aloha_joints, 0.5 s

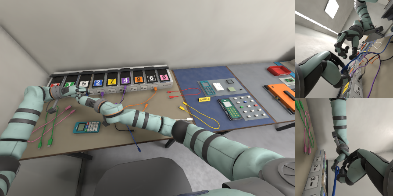R joints 49 0 -56 85 -13 -30 22, 494 234 900, 77 38 -52, 1 80 59, 5, tips 14 27 91, 15 52 92, 5 36 63. L joints 33 43 -8 75 152 -92 -64, 524 227 888, 21 -69 -69, 2 71 -70, 0, tips 15 -28 90, 16 -43 91, 6 -37 53. Torso joints 217. Base. Head -9 46. Camera 153 -10 1330, 57 -10 -82, -15 -99 2
[0.573, 0.743, -0.138, 1.304, 2.650, -1.607, -1.122, 0.00, 0.015, -0.028, 0.090, 0.016, -0.043, 0.091, 0.006, -0.037, 0.053, 0.858, 0.006, -0.970, 1.477, -0.226, -0.522, 0.386, 0.06, 0.014, 0.027, 0.091, 0.015, 0.052, 0.092, 0.005, 0.036, 0.063, 0.217, 0.000, 0.000, 0.000, -0.149, 0.798]

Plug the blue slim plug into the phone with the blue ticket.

[0.572, 0.743, -0.138, 1.306, 2.649, -1.606, -1.121, 0.00, 0.016, -0.035, 0.087, 0.018, -0.035, 0.086, 0.006, -0.037, 0.053, 0.878, -0.031, -0.945, 1.366, -0.278, -0.438, 0.388, 0.00, 0.015, 0.031, 0.091, 0.016, 0.048, 0.092, 0.005, 0.036, 0.063, 0.217, 0.000, 0.000, 0.000, -0.149, 0.798]
